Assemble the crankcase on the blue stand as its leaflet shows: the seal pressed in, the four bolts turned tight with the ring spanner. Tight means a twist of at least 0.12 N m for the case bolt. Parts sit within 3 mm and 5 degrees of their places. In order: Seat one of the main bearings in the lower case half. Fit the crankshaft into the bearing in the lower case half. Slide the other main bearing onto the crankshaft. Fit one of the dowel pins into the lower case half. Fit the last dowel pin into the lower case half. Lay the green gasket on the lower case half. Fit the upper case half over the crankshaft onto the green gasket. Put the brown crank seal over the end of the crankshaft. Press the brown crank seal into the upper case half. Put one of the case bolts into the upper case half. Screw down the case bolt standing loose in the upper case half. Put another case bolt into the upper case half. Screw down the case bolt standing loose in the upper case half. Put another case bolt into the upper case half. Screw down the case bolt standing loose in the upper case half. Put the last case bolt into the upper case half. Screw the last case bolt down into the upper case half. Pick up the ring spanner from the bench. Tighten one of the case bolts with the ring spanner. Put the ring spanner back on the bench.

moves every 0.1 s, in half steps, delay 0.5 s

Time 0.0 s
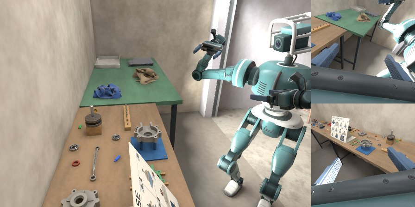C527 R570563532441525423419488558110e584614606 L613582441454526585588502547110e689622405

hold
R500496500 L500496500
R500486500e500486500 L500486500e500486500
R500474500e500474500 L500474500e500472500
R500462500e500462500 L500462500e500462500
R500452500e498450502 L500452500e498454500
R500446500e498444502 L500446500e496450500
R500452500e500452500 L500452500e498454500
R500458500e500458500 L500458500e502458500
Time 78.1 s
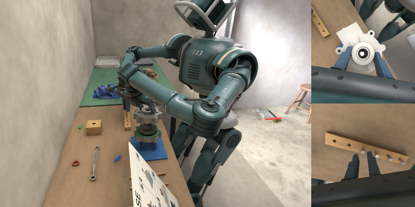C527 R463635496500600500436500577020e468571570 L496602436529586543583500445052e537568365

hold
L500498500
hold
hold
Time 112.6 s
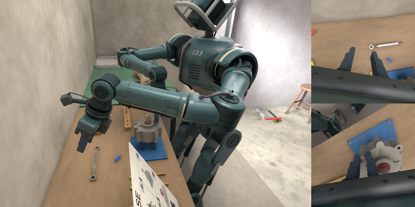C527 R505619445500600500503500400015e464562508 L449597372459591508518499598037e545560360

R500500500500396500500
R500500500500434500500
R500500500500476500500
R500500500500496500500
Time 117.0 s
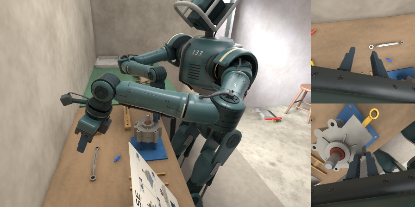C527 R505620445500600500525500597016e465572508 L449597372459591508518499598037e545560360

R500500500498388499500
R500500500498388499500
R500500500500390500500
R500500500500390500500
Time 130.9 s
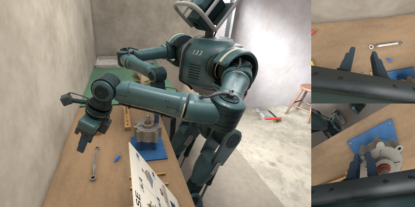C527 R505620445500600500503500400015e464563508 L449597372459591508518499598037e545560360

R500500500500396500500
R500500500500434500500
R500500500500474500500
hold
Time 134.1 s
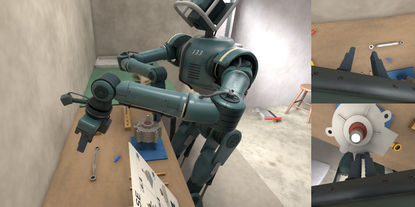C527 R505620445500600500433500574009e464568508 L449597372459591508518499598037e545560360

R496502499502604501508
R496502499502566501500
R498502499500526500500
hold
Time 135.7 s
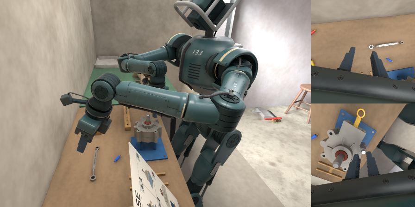C527 R505614445500600500562500579017e465570507 L449597372459591508518499598037e545560360

R444486579500450500500e472470596
R436502589500444500500
R436518590500444500500
R438530589500442500500
R440536586500440500500
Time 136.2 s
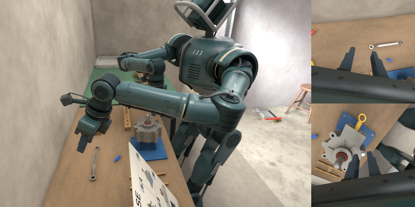C527 R503612448500600500555500583020e463568511 L449598372459591508518499598037e545560360

R440542584502444501500
R440544584502448501500
R441546586500448500500
R440546586499446502500
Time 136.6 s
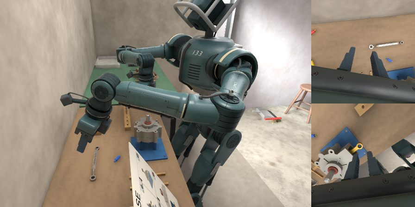C527 R490611465500600499520500598020e459565534 L449597372459591508518499598037e545560360

R440546584499448502500
R444544579500452500500
R460542557500462500500
R476538533500474500500
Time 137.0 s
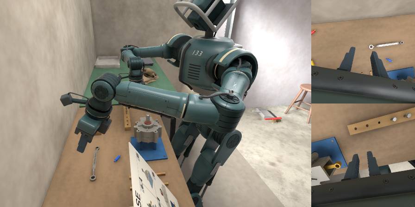C527 R477620483500600500480500598020e462568557 L449597372459591508518499598037e545560360

R488524513
R497508503502496501500
R500500500
hold
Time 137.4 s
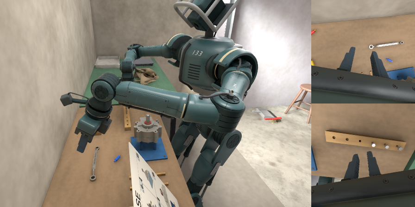C527 R465630501500600500446500584020e471569576 L449597372459591508518499598037e545560360

R500502500
R501512498500502500500
R499524497500504500500
R498526499498504499500
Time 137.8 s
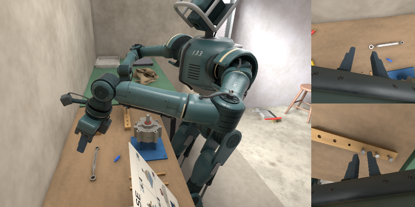C527 R462635506500600500436500577020e473570579 L449597372459591508518499598037e545560360

R500524500
R500514500
hold
R500500500
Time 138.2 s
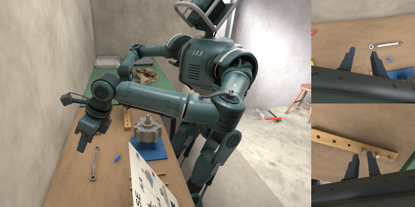C527 R462636506500600500437500577020e473570579 L449597372459591508518499598037e545560360

R500500500502500501480
hold
hold
hold
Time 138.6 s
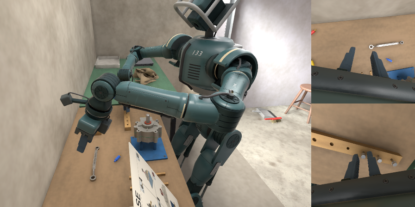C527 R462641505500600499438501578020e473572579 L449597372459591508518499598037e545560360

hold
hold
R500474500
R501450498498496499500
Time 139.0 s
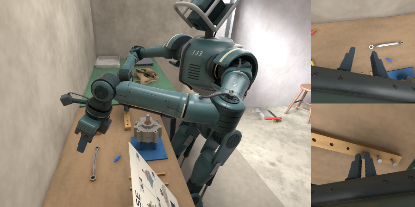C527 R462641505500600500438500578009e473572578 L449597372459591508518499598037e545560360

R505434483498474499500
R512434466500448500500
R516442448500428500500
R519456437500416500500
R520466435500410500500e466484435
R519470437500410500500
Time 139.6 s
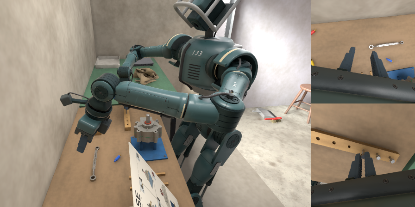C527 R462635505500600500437500578009e473570579 L449597372459591508518499598037e545560360

R519470437500410500500
R519470437498410499500
R517468436498412499500
R517468436498412499500
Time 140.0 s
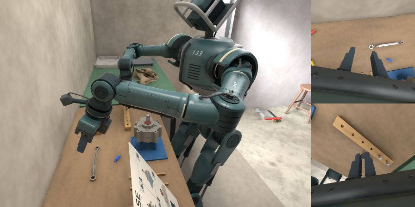C527 R465623495500600500408500540009e467567571 L449597372459591508518499598037e545560360

R519470437500410500500
R519470437500410500500
R519468437500410500500
R519468437498410499500
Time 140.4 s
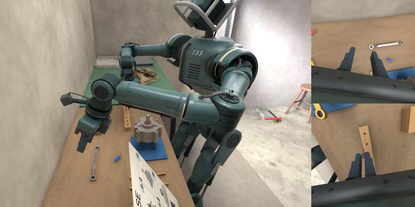C527 R469617482500600500403500475009e462564557 L449597372459591508518500598037e545560360

R520468435498410499500
R519468432498410499500
R518472434499410502500
R518478438499410502500
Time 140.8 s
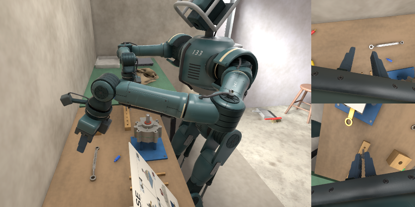C527 R473610468500600500438500422009e459561542 L449597372459591508518499598037e545560360

R519486443498410499500
R517496442498410499500
R518506440498410499500
R519514437500410500500
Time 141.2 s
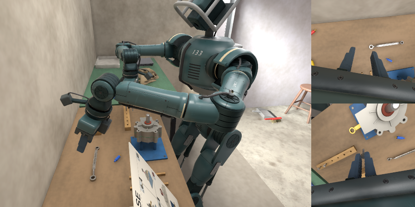C527 R477604455501600500499500400009e459558527 L449597372459591508518499598037e545560360

R521522433500410500500
R519528432497414501500
R513530451497436501500
R507528477498462499500
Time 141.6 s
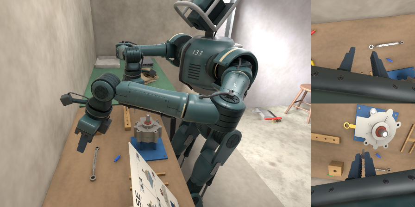C527 R480600442500600500560500420009e461556514 L449597372459591508518500598037e545560360

R500518494498484499500
hold
R500500500
R502498501502500501500
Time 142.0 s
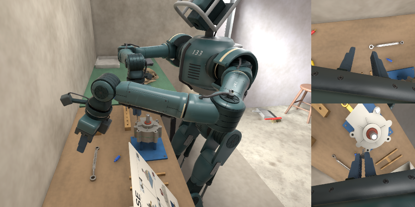C527 R484605428500600500596500472009e467557500 L449597372459591508518499598037e545560360

hold
R500500500
R500502500
R500508500
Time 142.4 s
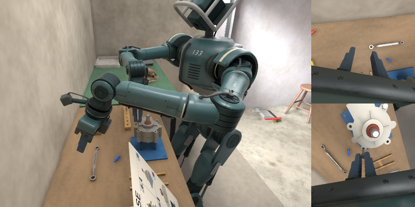C527 R485609425500600500599500489009e468559498 L449597372459591508518499598037e545560360

R500516500498498499500
R500520500
R500518500
R500510500
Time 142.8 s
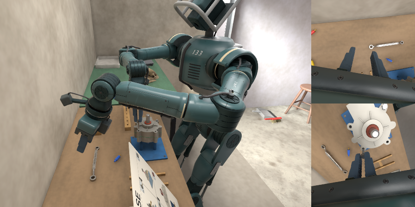C527 R485608425500600500599500489009e468559498 L449597372459591508518499598037e545560360

R498504499
hold
R500500500
R502502501
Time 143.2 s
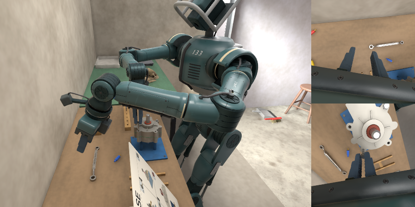C527 R485611425500600500600500490009e468560498 L449597372459591508518499598037e545560360

R502516501
R500528500500500500508
R501530498
R499524497500508500500
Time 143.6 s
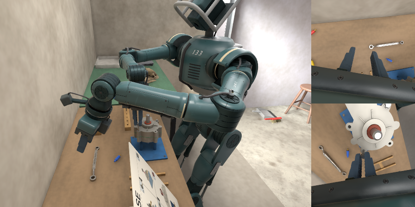C527 R485613425500600500599500490009e468561498 L449597372459591508518499598037e545560360

R500514500500546500500
R497504501500586500500
R498502499502606501500
R498502499502610501500
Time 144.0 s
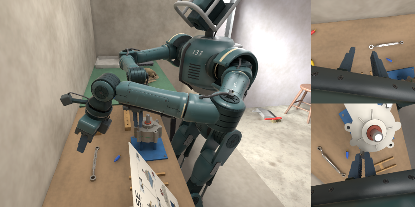C527 R485616425500600500600500490009e468563498 L449597372459591508518499598037e545560360

R498502499500610500500
R498502499500612500500
R498502499500612500500
R498502499502610501500
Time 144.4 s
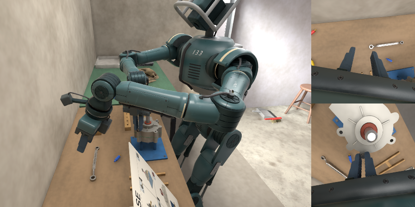C527 R486619425500600499592500460010e468564498 L449597372459591508518499598037e545560360

R498502499500610500500
R498502499500612500500
R498502499500612500500
R499502497502612501500e503512497
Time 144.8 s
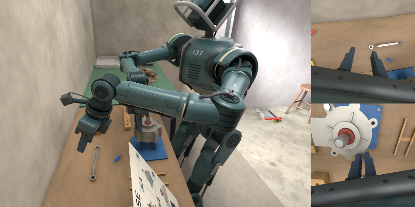C527 R485619425500600500535500406009e468565498 L449597372459591508518499598037e545560360

R499502497502610501500
R499502497502612501500
R499502497499612502500
R499502497499612502500
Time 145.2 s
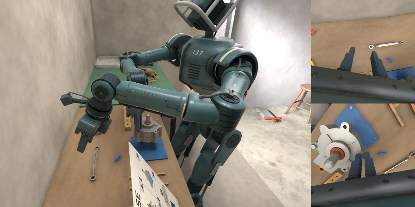C527 R485619425500600500457500410009e469566498 L449597372459591508518499598037e545560360

R497502497500610500500e504520501
R496502499500610500500
R496502499501612503500
R496502499501612503500
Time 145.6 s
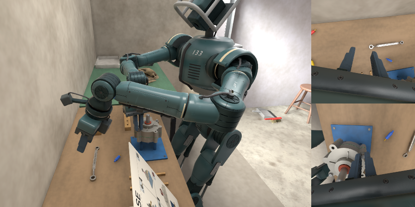C527 R486619425500600501405501468010e469568498 L449597372459591508518499598037e545560360

R496502499502612501500
R496502499500612500500
R496502499502612501500
R496502499502610501500
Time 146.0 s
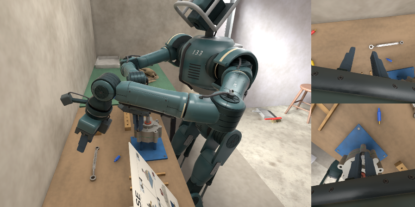C527 R486619425501600500411501546010e470571498 L449597372459591508518499598037e545560360

R496502499501610503500e500502500
R496502500501612503500
R496502500502612501500
R496502500502604501510
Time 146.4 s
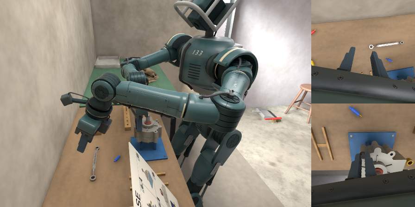C527 R486619425501600500472500596010e470574498 L449597372459591508518499598037e545560360

R496502500500566500506
R497502501500518500500
R500500500500458500500
R501500498500414500500
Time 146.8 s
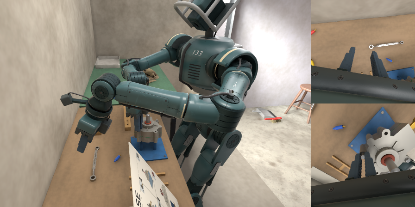C527 R486619425500600500549500587010e471575498 L449597372459591508518499598037e545560360

R500498500498394499500
R500500500498390499500
R500500500498388499500
R500500500499388502500
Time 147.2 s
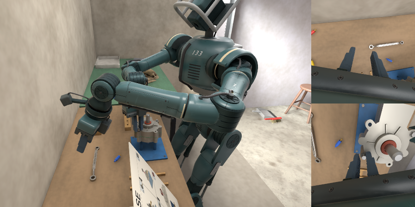C527 R485619425501600500584500554016e471577498 L449597372459591508518499598037e545560360

R500500500497390501500
R500500500498390499500
R500498500500390500500
R500500500500388500500
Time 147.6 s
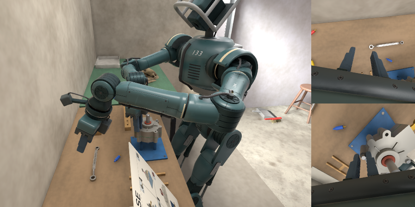C527 R485619425501600500530500595016e470574498 L449597372459591508518499598037e545560360

R500500500498388499500
R500500500498390499500
R500500500500390500500
R501500498500388500500
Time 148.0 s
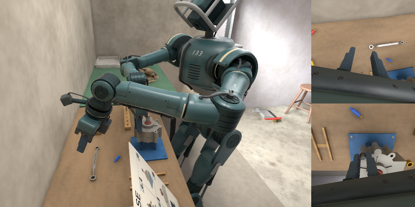C527 R485619425500600500452500588016e469571498 L449597372459591508518499598037e545560360

R500500500498388499500
R500500500498390499500
R500500500500390500500
R500500500500388500500
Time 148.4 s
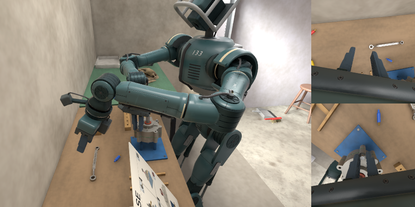C527 R485619425500600500404500526016e469568498 L449597372459591508518499598037e545560360

R500500500498390499500
R500500500498390499500
R500500500500388500500
R500500500500388500500
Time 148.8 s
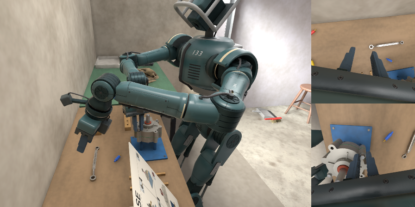C527 R485619425500600500414500449016e469566498 L449597372459591508518499598037e545560360

R500500500500390500500
R500500500498390499500
R500500500498388499500
R500500500500396500500
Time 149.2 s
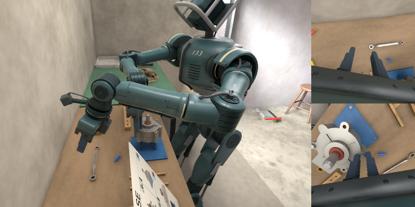C527 R485619425500600500477499403016e468564498 L449597372459591508518499598037e545560360

R500498500500434500500
hold
R500500500500496500500
hold
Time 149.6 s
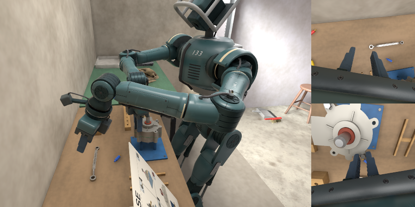C527 R485619425500600500555500416016e468563498 L449597372459591508518499598037e545560360

hold
R500500500500502500493
R500500500500508500500
R499500502500546500500
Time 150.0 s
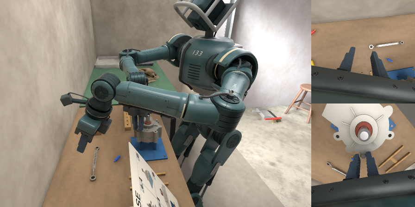C527 R485619425500600500588500453016e468562498 L449597372459591508518499598037e545560360

R499500502500586500500
R500500500502606501500e501512503
R500500500502610501500
R500500500502612501500
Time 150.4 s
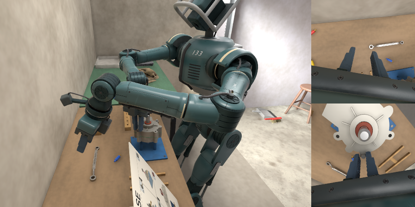C527 R485619425500600500588500453011e468562498 L449597372459591508518499598037e545560360

R500500500500612500500
R500502500500610500500
R500502500500610500500
R501502498500612500500
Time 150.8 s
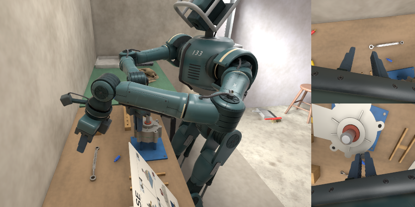C527 R485619425500600500553500415010e468563498 L449597372459591508518499598037e545560360

R501500498500612500500
R499500497500610500500
R499502497500610500500
R499502497500610500500
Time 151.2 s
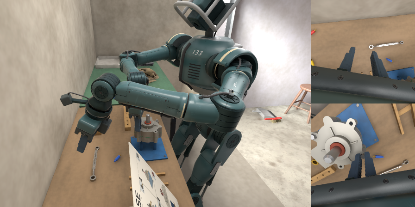C527 R485619425500600500476500403009e468565498 L449597372459591508518499598037e545560360

R499500497500612500500e503516499
R497502497502612501500
R497502497502610501500
R497502497499612502500
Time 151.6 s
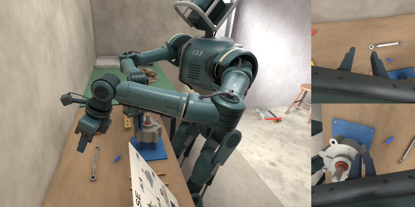C527 R485619425500600500413500450009e469566498 L449597372459591508518499598037e545560360

R497502497499612502500
R496502499501610503500
R496502499502612501500
R494502498500612500500
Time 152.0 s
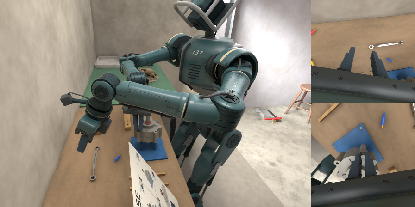C527 R486619425500600501404500528010e469568498 L449597372459591508518499598037e545560360

R494502498499612502500
R496502500501610503500e504518500
R496502500502610501500
R496502500502612501500
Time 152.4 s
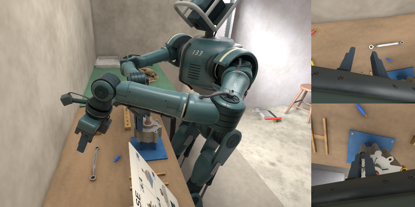C527 R486619425500600501453500588010e469570498 L449597372459591508518499598037e545560360

R496502500502604501506
R496502500502566501500
R497500501500518500500
R500498500500460500500
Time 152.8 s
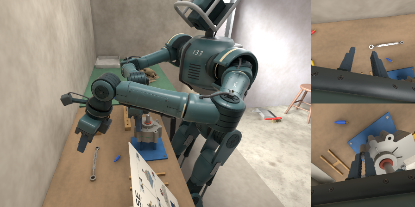C527 R486619425500600500531500595010e470573498 L449597372459591508518499598037e545560360

R500500500500414500500
R500500500498392499500
R500500500498388499500
R500500500498390499500
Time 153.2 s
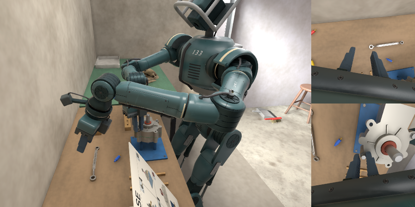C527 R485619425500600500584500554016e471576498 L449597372459591508518499598037e545560360

R500500500498390499500
R500500500500390500500
R500500500497388501500
R503500499498388499500
